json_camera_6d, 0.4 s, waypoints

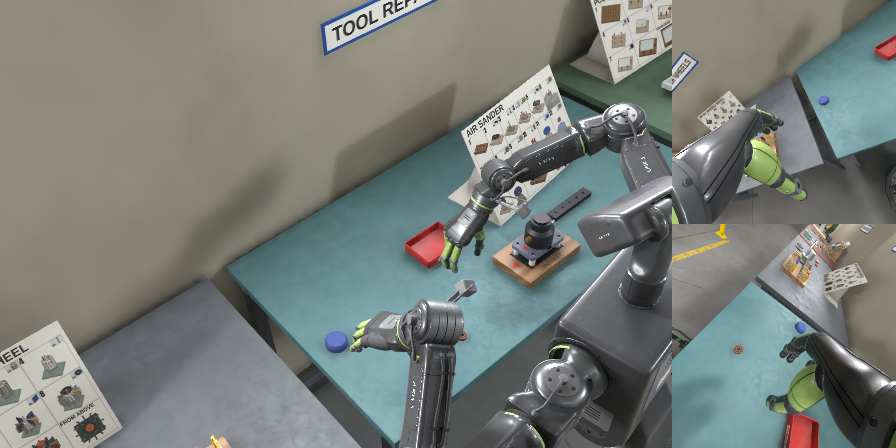R 311 84 1661, 10 71 70, -83 45 -34, 63, tips 15 8 124, 24 85 125, 6 86 126, -10 41 66, -21 39 59. L 103 233 1218, 10 72 69, 72 43 -55, 96, tips 15 12 123, 21 -106 124, 4 -106 125, -13 -107 122, -28 -104 102. Base. Camera 2266, -10 -72 -69
{"right": {"position": [0.311, 0.084, 1.661], "rotation": [0.551, 0.545, -0.632, -0.829, 0.448, -0.336], "gripper": 0.063, "thumb": [0.015, 0.008, 0.124], "index": [0.024, 0.085, 0.125], "middle": [0.006, 0.086, 0.126], "ring": [-0.010, 0.041, 0.066], "little": [-0.021, 0.039, 0.059]}, "left": {"position": [0.103, 0.233, 1.218], "rotation": [0.688, -0.550, 0.474, 0.719, 0.428, -0.547], "gripper": 0.096, "thumb": [0.015, 0.012, 0.123], "index": [0.021, -0.106, 0.124], "middle": [0.004, -0.106, 0.125], "ring": [-0.013, -0.107, 0.122], "little": [-0.028, -0.104, 0.102]}, "base": [0.000, 0.000, 0.000]}

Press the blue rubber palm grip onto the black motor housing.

{"right": {"position": [0.191, 0.167, 1.627], "rotation": [0.578, 0.538, -0.614, -0.811, 0.461, -0.360], "gripper": 0.063, "thumb": [0.015, 0.008, 0.124], "index": [0.024, 0.085, 0.125], "middle": [0.006, 0.086, 0.126], "ring": [-0.010, 0.041, 0.066], "little": [-0.021, 0.039, 0.059]}, "left": {"position": [0.102, 0.233, 1.218], "rotation": [0.688, -0.551, 0.472, 0.719, 0.429, -0.547], "gripper": 0.096, "thumb": [0.015, 0.012, 0.123], "index": [0.021, -0.106, 0.124], "middle": [0.004, -0.106, 0.125], "ring": [-0.013, -0.107, 0.122], "little": [-0.028, -0.104, 0.102]}, "base": [0.000, 0.000, 0.000]}
